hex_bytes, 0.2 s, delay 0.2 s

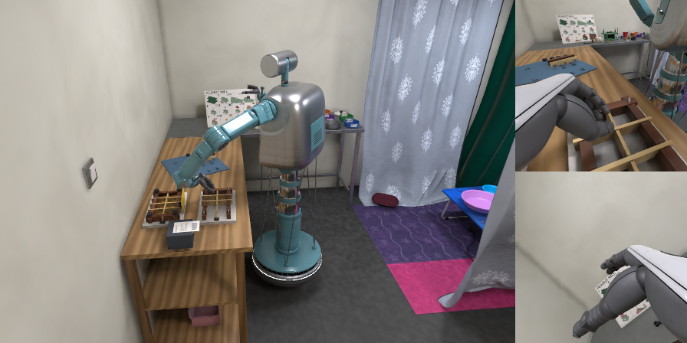R -84 620 2373, -95 -6 30, 30 -11 95, 96, tips 15 -11 123, 21 105 125, 4 105 125. L -250 935 1577, 64 76 12, 11 7 -99, 13, tips 15 -33 124, 21 -61 125, 4 -61 125. Base. Camera 1020, -1 47 88, 100 1 0

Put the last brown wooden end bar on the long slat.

6DE69B8BE8F573480F5338038828047FF7978008017938007B570770A9A881E629DD9800800800800800800800800800800800800
